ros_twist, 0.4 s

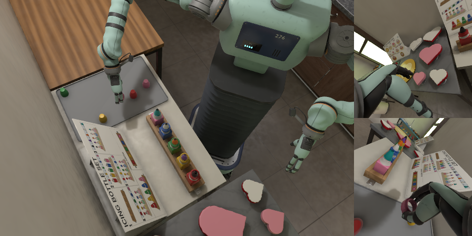R 293 -484 126, 0 -1 -100, 90 44 0, 30, tips 13 19 104, 17 61 105, 2 61 105. L 374 209 245, 0 0 -100, -100 0 0, 81, tips 13 10 103, 18 -89 104, 3 -90 105. Base. Camera 799 -135 1137, -44 -8 -90, -31 95 7

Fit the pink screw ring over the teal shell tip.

right_twist: {linear: {x: 0.015, y: 0.228, z: 0.075}, angular: {x: 0.01, y: 0.01, z: 0.60}}
right_gripper: {position: 0.015}
right_thumb: {thumb_x: 0.000, thumb_y: 0.000, thumb_z: 0.000}
right_index: {index_x: 0.000, index_y: 0.000, index_z: 0.000}
right_middle: {middle_x: 0.000, middle_y: 0.000, middle_z: 0.000}
left_twist: {linear: {x: 0.000, y: 0.001, z: 0.000}, angular: {x: 0.00, y: 0.00, z: 0.00}}
left_gripper: {position: 0.081}
left_thumb: {thumb_x: 0.000, thumb_y: 0.000, thumb_z: 0.000}
left_index: {index_x: 0.000, index_y: 0.000, index_z: 0.000}
left_middle: {middle_x: 0.000, middle_y: 0.000, middle_z: 0.000}
cmd_vel: {linear: {x: 0.000, y: 0.000}, angular: {z: 0.000}}
